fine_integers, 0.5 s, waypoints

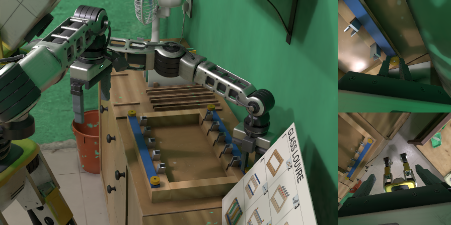R 278 -25 326, 0 0 -100, 0 -100 0, 110. L 611 262 71, 0 0 -100, 98 -19 0, 24. Base. Camera 829 -973 941, -31 81 -50, 92 38 5
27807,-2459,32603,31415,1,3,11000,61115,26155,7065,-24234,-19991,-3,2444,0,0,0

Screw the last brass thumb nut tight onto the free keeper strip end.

27822,-2463,32598,31415,0,1,11000,61018,26178,7065,-20979,-23385,16,3943,-8,-1,0
